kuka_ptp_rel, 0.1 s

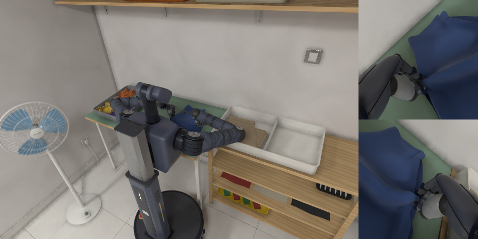R joints 69 27 -83 113 36 -80 79, 508 -3 806, 1 11 -99, 99 14 2, 0, tips 15 45 122, 22 57 126, 4 51 124, -12 49 122, -27 52 109. L joints 71 63 -81 124 43 -70 67, 506 231 820, 2 0 -100, -100 1 -2, 0, tips 17 -37 124, 22 -52 126, 5 -52 126, -13 -47 122, -27 -49 109. Torso joints 583. Base. Camera -640 -687 1880, 64 48 -60, 54 -84 -9

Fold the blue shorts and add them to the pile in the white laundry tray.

R: PTP_REL {A1 0.02, A2 -0.29, A3 -0.79, A4 -0.65, A5 -0.38, A6 0.71, A7 0.40}
L: GRIP(0.0)
